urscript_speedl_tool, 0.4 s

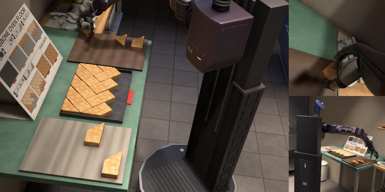R -206 1023 1666, 0 100 -1, -87 0 50, 60, tips 13 3 104, 20 75 105, 5 75 106, -8 33 55, -18 33 50. Base. Camera 1876, 5 65 76, 100 -8 0

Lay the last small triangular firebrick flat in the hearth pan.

speedl(in_tool([0.000, 0.000, 0.024, 0.00, 0.00, 0.00]), a=5)
rq_move(153)
set_thumb([0.000, 0.036, 0.000])
set_index([0.000, -0.038, 0.000])
set_middle([0.000, -0.033, 0.000])
set_ring([0.000, 0.000, 0.000])
set_little([0.000, 0.000, 0.000])
set_base([0.000, 0.000, 0.000])
